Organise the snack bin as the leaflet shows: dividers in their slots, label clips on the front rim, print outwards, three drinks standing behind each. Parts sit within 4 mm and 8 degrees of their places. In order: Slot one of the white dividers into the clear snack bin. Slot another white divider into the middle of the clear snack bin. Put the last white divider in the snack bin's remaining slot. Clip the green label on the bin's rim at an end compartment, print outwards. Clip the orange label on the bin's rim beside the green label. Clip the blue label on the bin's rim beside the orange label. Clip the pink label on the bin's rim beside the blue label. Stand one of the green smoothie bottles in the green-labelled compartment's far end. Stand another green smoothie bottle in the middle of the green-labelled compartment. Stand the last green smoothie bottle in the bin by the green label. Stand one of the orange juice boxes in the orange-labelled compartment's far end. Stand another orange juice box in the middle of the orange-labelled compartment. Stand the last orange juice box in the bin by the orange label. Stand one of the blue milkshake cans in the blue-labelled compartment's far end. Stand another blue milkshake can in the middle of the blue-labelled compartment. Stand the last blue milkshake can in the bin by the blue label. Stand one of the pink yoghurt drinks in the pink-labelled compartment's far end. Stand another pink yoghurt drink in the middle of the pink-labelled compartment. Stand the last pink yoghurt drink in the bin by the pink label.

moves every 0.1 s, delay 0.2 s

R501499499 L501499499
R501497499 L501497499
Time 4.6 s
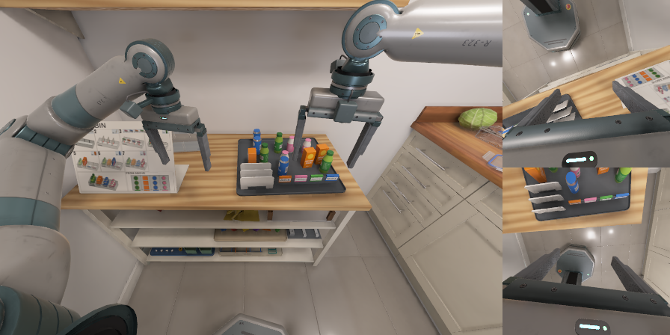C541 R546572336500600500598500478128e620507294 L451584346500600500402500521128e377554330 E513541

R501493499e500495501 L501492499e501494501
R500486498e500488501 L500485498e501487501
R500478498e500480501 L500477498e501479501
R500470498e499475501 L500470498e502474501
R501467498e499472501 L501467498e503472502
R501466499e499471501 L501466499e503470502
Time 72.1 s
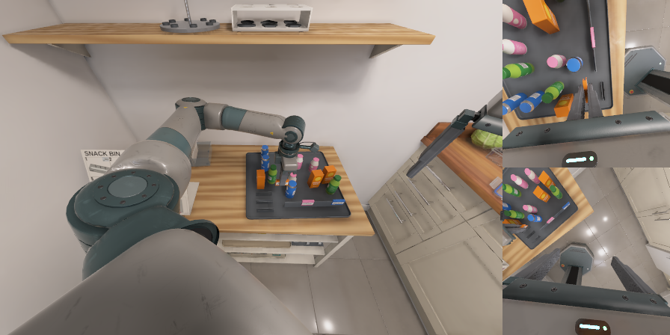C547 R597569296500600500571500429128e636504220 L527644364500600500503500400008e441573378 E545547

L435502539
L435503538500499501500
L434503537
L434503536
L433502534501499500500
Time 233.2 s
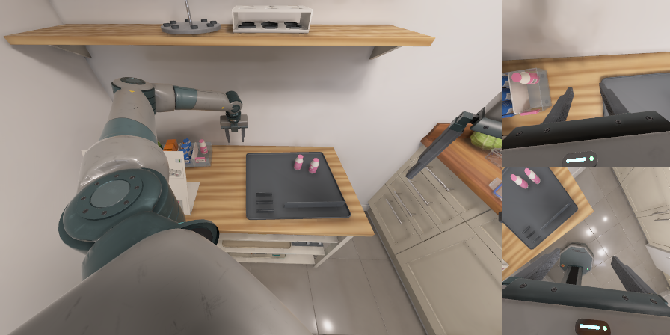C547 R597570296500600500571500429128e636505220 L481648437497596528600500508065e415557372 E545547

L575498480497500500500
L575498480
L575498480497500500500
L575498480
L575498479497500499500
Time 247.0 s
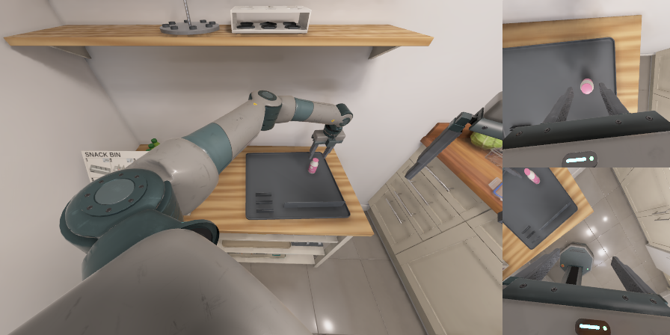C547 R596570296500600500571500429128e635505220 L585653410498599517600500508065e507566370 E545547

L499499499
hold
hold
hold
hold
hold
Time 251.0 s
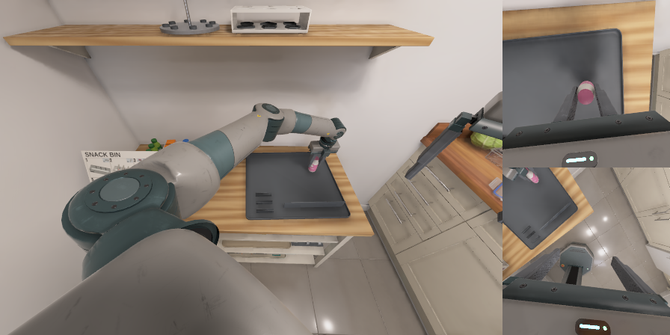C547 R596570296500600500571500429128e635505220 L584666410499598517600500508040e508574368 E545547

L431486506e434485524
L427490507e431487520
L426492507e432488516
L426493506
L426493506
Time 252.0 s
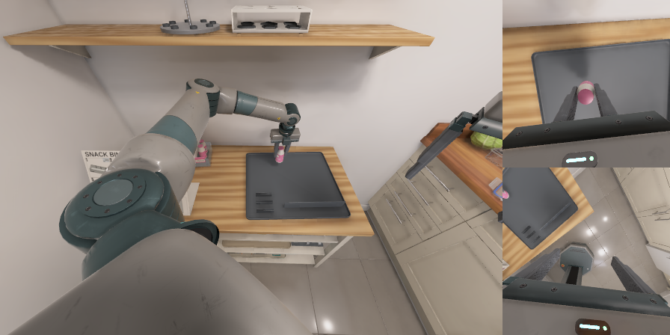C547 R596570296500600500571500429128e636505220 L535654415499598518600499508040e457562381 E545547

L428492506e440491488
L428492506
L428492506
L427493506
L427493506
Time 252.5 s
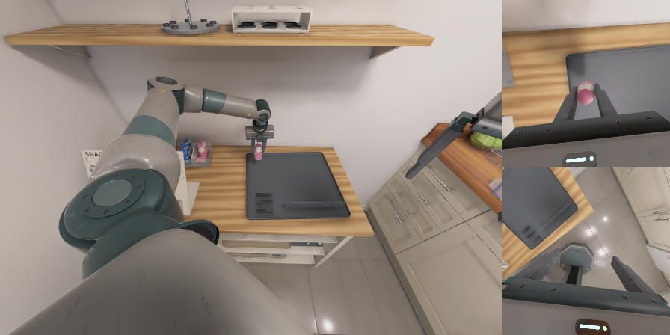C547 R597570296500600500571500429128e636505220 L503652418499598517600499508040e426558376 E545547

L427492507
L427492506
L427492506
L427493506
L427492507
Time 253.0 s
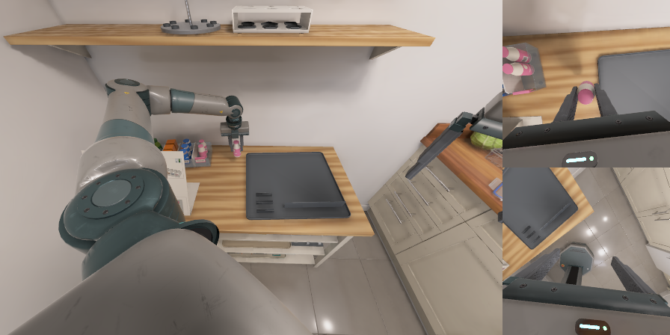C547 R597570296500600500571500429128e637505220 L477650421499599517600499508040e408557368 E545547

L428492507
L428492506
L430493506
L434493505
L446493504
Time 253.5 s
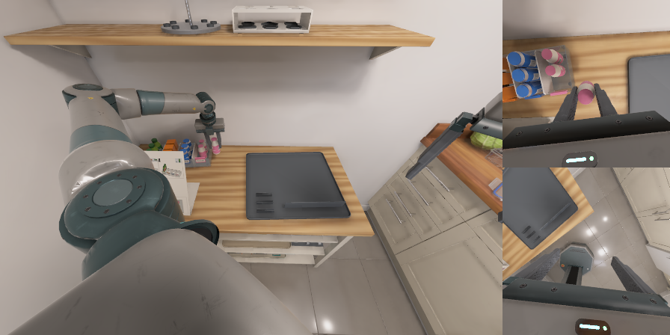C547 R597570296500600500571500429128e637505220 L449647424499599517600500508040e391556356 E545547

L459494503
L475496501
hold
hold
hold
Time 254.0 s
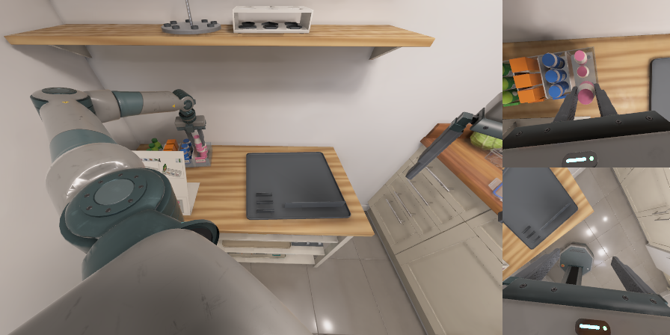C547 R597570296500600500571500429128e637505220 L428646427499599517600500508040e382555347 E545547

hold
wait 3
L501498498
hold
hold
hold
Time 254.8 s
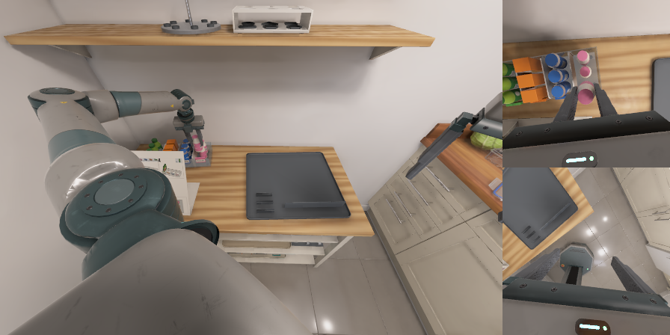C547 R597570296500600500571500429128e637505220 L427646427499598517600500508040e382555347 E545547

hold
L501507499
L501518499
L501529499
L500536499
L500540499
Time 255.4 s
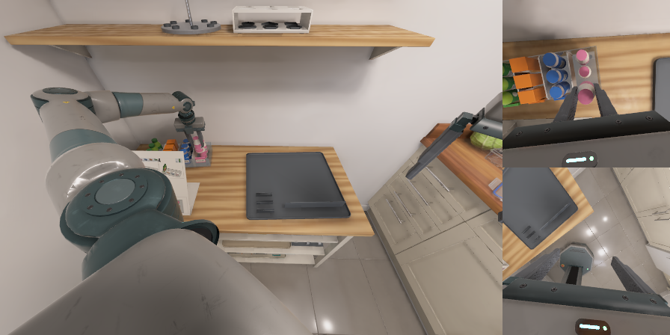C547 R597570296500600500571500429128e637505220 L427650427499599517600500508040e383555348 E545547

L500541498
L500536498
L500530498
L499522498
L500516498
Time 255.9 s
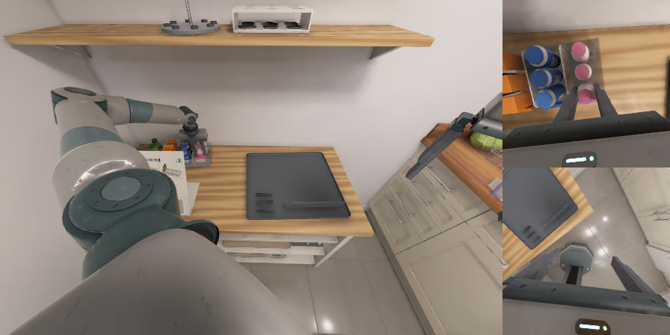C547 R597570296500600500571500429128e637505220 L428665427499599517600500508040e387557352 E545547

hold
L500503499
hold
hold
hold
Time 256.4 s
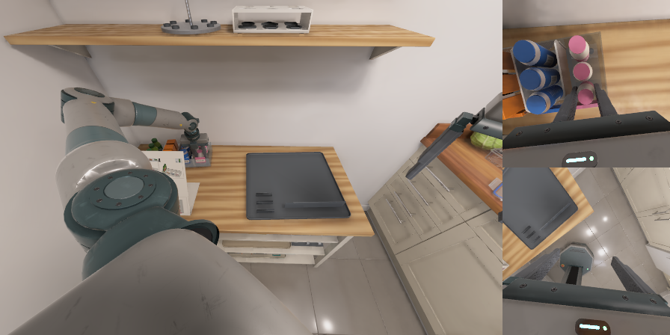C547 R597570296500600500571500429128e637505220 L427670427499598517600500508040e389558354 E545547

L500499498500500500514
L500499498500500500510
hold
hold
L500492499
L500481499
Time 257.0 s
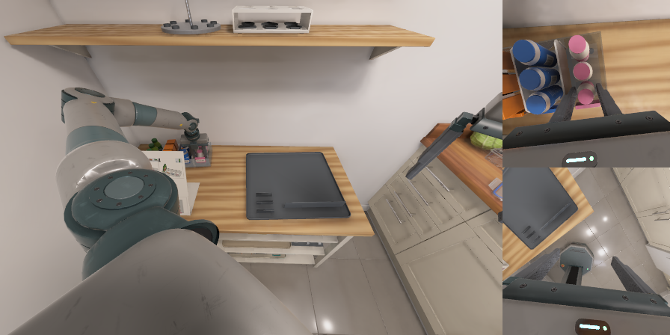C547 R597570296500600500571500429128e637505220 L427671427499599517600500508050e389558354 E545547

L500464499
L500447499
L497435497
L493428495
L486428491500500500540
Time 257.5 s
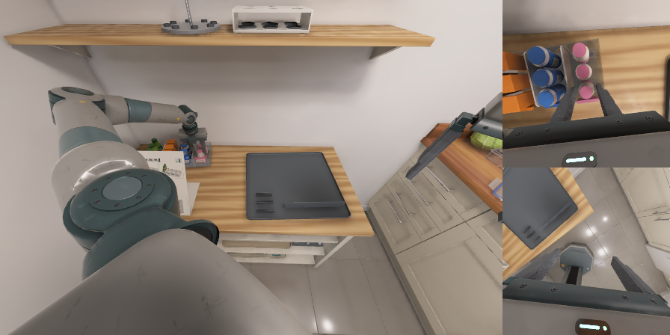C547 R597570296500600500571500429128e637505220 L427660427499598517600500508050e386556351 E545547

L480430488500500500540e477495475
L477439486500500500540
L480451487500500500538
L485467490
L492481494
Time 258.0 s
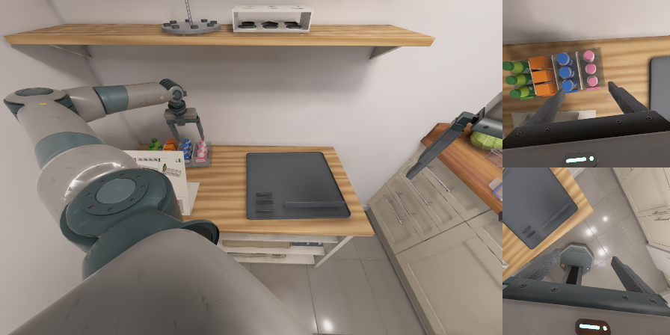C547 R597570296500600500571500429128e637505220 L421633423499598518600500508122e377552341 E545547

hold
hold
hold
hold
hold
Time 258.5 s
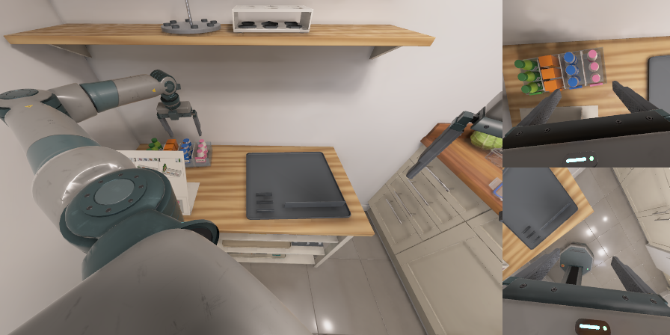C547 R597570296500600500571500429128e637505220 L418627422499598518600500508128e374552338 E545547

hold
hold
hold
hold
hold
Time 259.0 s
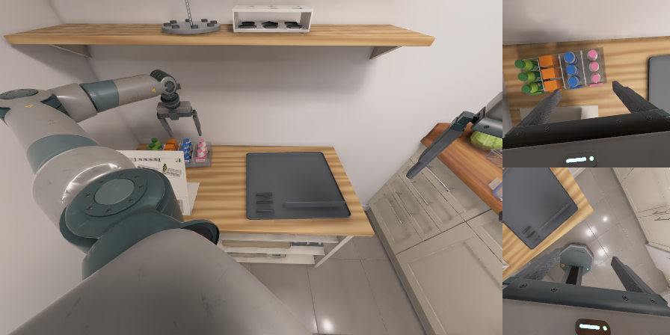C547 R597570296500600500571500429128e637505220 L418626422499598518600500508128e374552338 E545547

hold
hold
hold
hold
hold
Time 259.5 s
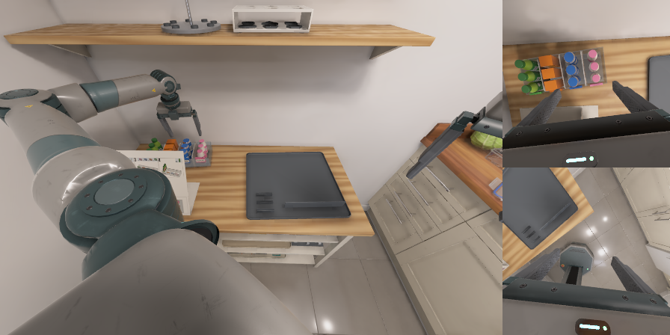C547 R597570296500600500571500429128e637505220 L418626422499598518600500508128e374552338 E545547

done
